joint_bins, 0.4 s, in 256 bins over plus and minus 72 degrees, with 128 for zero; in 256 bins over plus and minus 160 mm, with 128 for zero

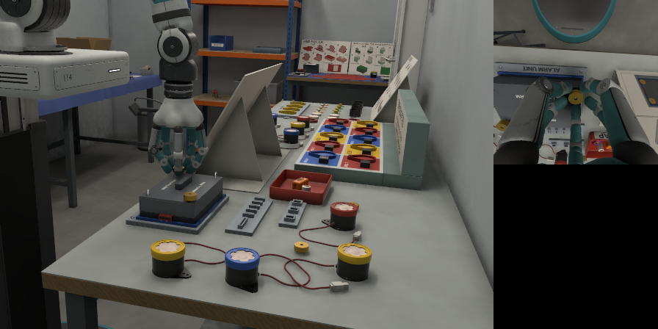R joints -6 24 143 0 13 -34, 370 32 872, 0 0 -100, 77 63 0, 31, tips 0 -23 146, 23 -7 147, 14 19 147, -13 19 146, -22 -7 146. Torso joints 734. Base. Camera 758 -904 1168, -24 93 -28, 97 26 4

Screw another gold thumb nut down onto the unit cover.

128 128 128 128 128 48 50 128 128 128 128 128 128 128 128 128 128 128 128 128 128 128 128 128 128 128
